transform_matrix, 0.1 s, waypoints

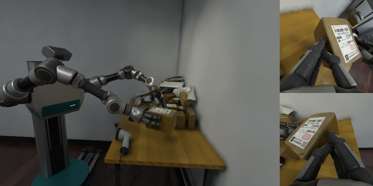R 785 169 176, 60 70 -39, 65 -71 -27, 0, tips 0 26 136, 23 7 155, 0 33 156, -23 7 155. L 765 303 188, 65 -45 -61, -22 -88 42, 0, tips 0 -25 136, 23 -10 156, 0 -33 156, -23 -10 156. Base. Camera 1129 -459 474, -56 80 -21, 81 58 2
right matrix: 0.464 0.648 0.605 0.785 0.088 -0.713 0.696 0.169 0.881 -0.269 -0.388 0.176; gripper: 0.000; thumb: 0.000 0.026 0.136; index: 0.023 0.007 0.155; middle: 0.000 0.033 0.156; ring: -0.023 0.007 0.155
left matrix: 0.730 -0.220 0.647 0.765 0.138 -0.880 -0.455 0.303 0.669 0.421 -0.612 0.188; gripper: 0.000; thumb: 0.000 -0.025 0.136; index: 0.023 -0.010 0.156; middle: 0.000 -0.033 0.156; ring: -0.023 -0.010 0.156
base: 0.000 0.000 0.000

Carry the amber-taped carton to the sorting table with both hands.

right matrix: 0.456 0.663 0.593 0.781 0.098 -0.700 0.707 0.179 0.885 -0.265 -0.384 0.133; thumb: 0.000 0.032 0.130; index: 0.023 -0.004 0.152; middle: 0.000 0.019 0.156; ring: -0.023 -0.008 0.149
left matrix: 0.736 -0.225 0.639 0.763 0.135 -0.876 -0.463 0.301 0.664 0.427 -0.614 0.145; thumb: 0.000 -0.030 0.131; index: 0.023 0.006 0.151; middle: 0.000 -0.022 0.155; ring: -0.023 0.001 0.152
base: 0.000 0.000 -0.001
